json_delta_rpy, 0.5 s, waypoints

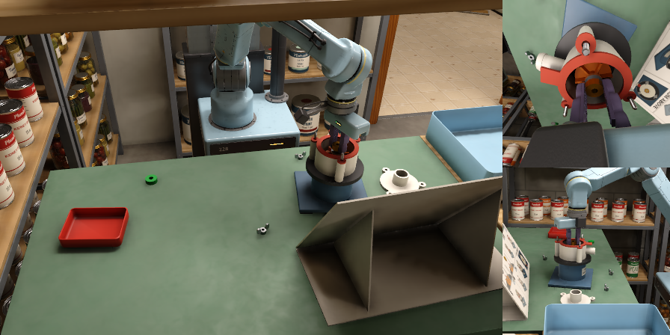R 587 167 147, 0 0 -100, 93 37 0, 22. Base. Camera 1390 -173 721, -78 14 -61, 17 98 1

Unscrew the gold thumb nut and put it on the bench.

{"arm": {"position": {"x": 5.3, "y": -6.0, "z": -0.9}, "rotation": {"roll": -0.2, "pitch": 0.0, "yaw": 35.3}, "grip": 0.45}, "base": {"forward": -0.1, "left": -0.1, "turn_left": 0.0}}
